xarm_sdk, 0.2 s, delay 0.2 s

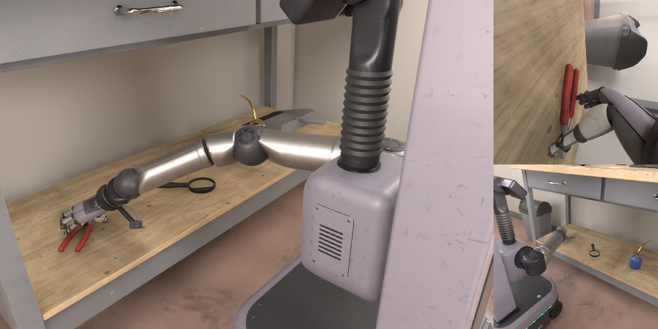R 677 183 19, 61 -19 -77, 34 94 5, 81, tips 12 -10 103, 18 89 104, 3 89 105, -11 90 102. Camera -202 554 592, 60 -67 -43, -75 -66 -2
arm.set_servo_cartesian([676.5, 182.6, 19.5, 176.4, 39.8, 157.6])
arm.set_gripper_position(850)
arm.move_thumb(12.5, -10.0, 103.4)
arm.move_index(17.8, 89.0, 104.3)
arm.move_middle(3.3, 89.3, 105.3)
arm.move_ring(-10.5, 89.8, 102.2)

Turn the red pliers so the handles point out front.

arm.set_servo_cartesian([676.1, 182.3, 12.4, 176.2, 39.8, 157.8])
arm.set_gripper_position(849)
arm.move_thumb(12.6, -9.7, 103.7)
arm.move_index(17.7, 88.6, 105.0)
arm.move_middle(3.4, 89.1, 105.3)
arm.move_ring(-10.4, 89.1, 102.2)
